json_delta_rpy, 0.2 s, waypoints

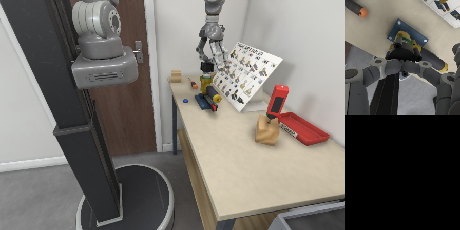R 533 119 1046, 0 1 -100, 39 -92 -1, 2, tips 0 -15 158, 30 97 176, 0 11 160, -30 103 173. Base. Camera 121 -681 1295, 22 81 -54, 96 -27 -1

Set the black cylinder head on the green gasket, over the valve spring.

{"arm": {"position": {"x": 0.3, "y": -1.3, "z": -10.4}, "rotation": {"roll": 0.6, "pitch": 0.1, "yaw": 0.3}, "grip": 0.00, "thumb": {"thumb_x": 0.0, "thumb_y": 7.3, "thumb_z": -5.0}, "index": {"index_x": 0.0, "index_y": 0.6, "index_z": -0.4}, "middle": {"middle_x": 0.0, "middle_y": -13.3, "middle_z": -8.0}, "ring": {"ring_x": 0.0, "ring_y": 4.2, "ring_z": -3.1}}}
